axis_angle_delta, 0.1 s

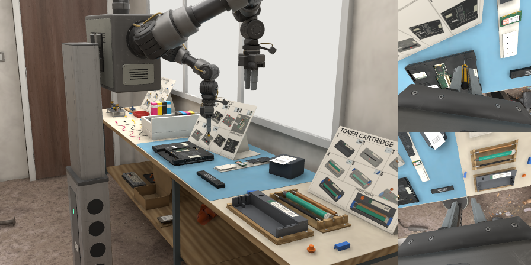R 449 -291 1242, 0 0 -100, -1 -100 0, 30. L 554 203 959, 0 0 -100, -48 -88 0, 14. Base. Camera -498 -1609 1457, 47 85 -24, 88 -48 0

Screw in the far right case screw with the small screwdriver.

right position: 0.0 0.0 0.0
left position: -0.1 -0.2 0.0; rotation: 0.00 0.00 1.00 30.5; gripper: 0.0
base: 0.0 0.0 0.0
